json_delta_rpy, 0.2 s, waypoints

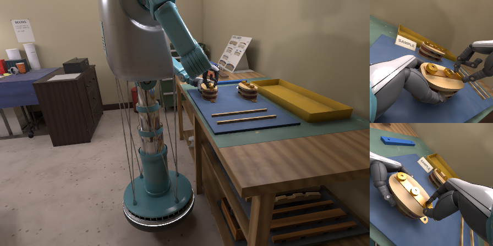R 322 -133 951, -1 1 -100, 100 -8 -1, 9, tips 15 30 124, 15 65 125, 7 45 63. L 340 -62 901, -25 -92 -31, -97 24 6, 70, tips 16 -4 125, 22 -91 125, 5 -88 125. Base. Camera -218 -1164 1266, 32 85 -41, 93 -37 -5

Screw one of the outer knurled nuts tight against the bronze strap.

{"right": {"position": {"x": 0.2, "y": 1.0, "z": 0.3}, "rotation": {"roll": -0.4, "pitch": -0.4, "yaw": -11.9}, "grip": 0.00, "thumb": {"thumb_x": 1.0, "thumb_y": 8.1, "thumb_z": -1.7}, "index": {"index_x": 1.0, "index_y": -10.2, "index_z": -2.8}, "middle": {"middle_x": 0.0, "middle_y": -0.2, "middle_z": 0.2}}, "left": {"position": {"x": 0.2, "y": 0.2, "z": -1.5}, "rotation": {"roll": 0.4, "pitch": 1.4, "yaw": 0.0}, "grip": 0.57, "thumb": {"thumb_x": 2.6, "thumb_y": -21.9, "thumb_z": -1.0}, "index": {"index_x": -0.4, "index_y": 17.1, "index_z": -0.1}, "middle": {"middle_x": -2.5, "middle_y": 3.1, "middle_z": -0.2}}, "base": {"forward": 0.3, "left": -0.2, "turn_left": 0.0}}
